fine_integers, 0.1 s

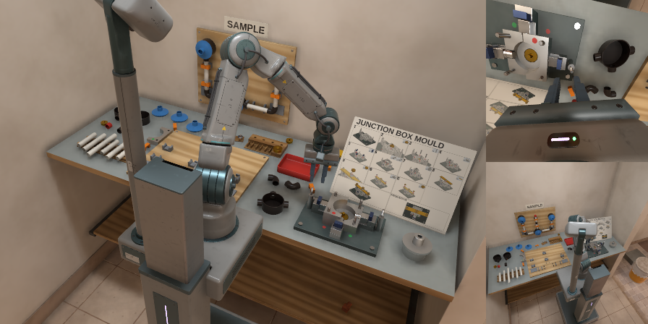R 378 -234 995, -1 -1 -100, -26 96 0, 26. Base. Camera -770 -467 1868, 74 33 -58, 43 -90 4
37813,-23406,99486,4157,-31053,80,2640,0,0,0

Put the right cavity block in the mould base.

38807,-17117,99020,7910,-30286,-142,2640,6,0,-2
